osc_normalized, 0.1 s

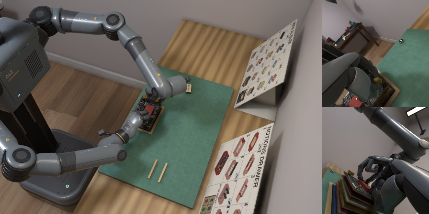R 571 112 90, 27 76 -59, 20 55 81, 0, tips 23 44 80, 23 37 118, 6 44 75, -13 41 66. L 588 214 92, -1 0 -100, 95 -31 -1, 13, tips 18 -32 123, 25 -64 124, 6 -60 124, -14 -43 56. Base. Camera 920 -567 1205, -22 55 -81, 93 38 0

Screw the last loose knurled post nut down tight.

[0.000, 0.000, 0.000, 0.000, 0.000, 0.000, 0.99, 0.000, 0.000, 0.000, 0.000, 0.000, 0.000, 0.000, 0.000, 0.000, 0.000, 0.000, 0.000, 0.000, 0.000, 0.000, 0.000, 0.000, 0.000, 0.98, 0.006, 0.070, 0.019, 0.000, -0.038, 0.012, 0.000, -0.032, 0.013, 0.000, 0.000, 0.000, 0.000, 0.000, 0.000]
